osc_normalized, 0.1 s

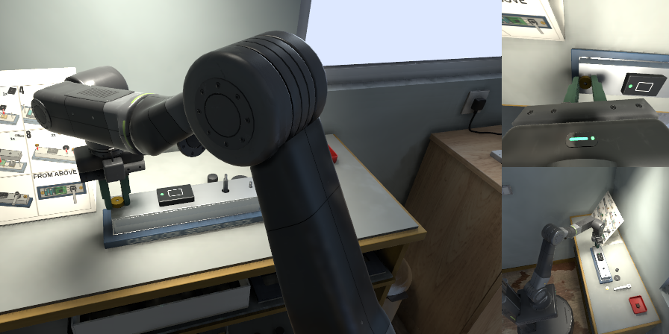R 563 288 86, 0 0 -100, 15 -99 0, 22. Base. Camera -51 255 587, 76 -29 -58, -31 -95 7

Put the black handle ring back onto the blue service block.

[0.000, 0.000, 0.000, 0.000, -0.001, -0.354, 1.00, 0.000, 0.000, 0.000]
